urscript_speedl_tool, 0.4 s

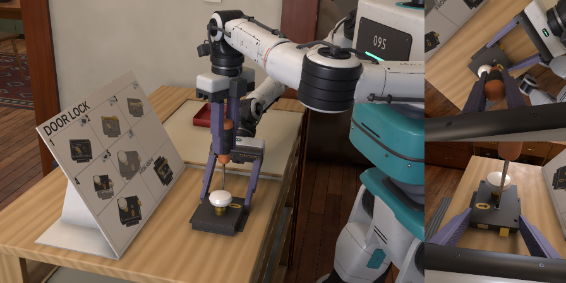R 44 587 994, -22 57 -79, -96 0 27, 95. L 35 438 972, 0 100 0, 73 0 69, 29. Base. Camera 610, 1 40 91, 100 -2 0

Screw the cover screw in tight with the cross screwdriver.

speedl(in_tool([0.000, 0.000, 0.000, 0.00, 0.00, 0.00]), a=5) # right
rq_move(86) # right
speedl(in_tool([0.000, -0.004, -0.021, 0.00, 0.00, -1.60]), a=5) # left
rq_move(252) # left
set_base([0.000, 0.000, 0.000])
